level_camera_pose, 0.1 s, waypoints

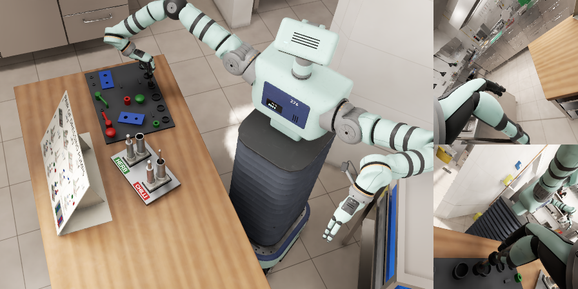R -195 1412 1405, 22 97 -7, 93 -23 -30, 1, tips 14 31 104, 17 44 105, 3 44 106. L 405 1177 598, 0 100 -1, 62 0 79, 81, tips 13 10 103, 18 -89 104, 3 -90 105. Base. Camera 1544, 5 81 59, 100 -6 0
R451853601522597493593477470001t500500500i500500500m500500500 L601794400500600499562500579081t500500500i500500500m500500500 B500500500

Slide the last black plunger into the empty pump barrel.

R451843579522597493593477470000t500511496i500494498m501493497 L602795399500600500562500579081
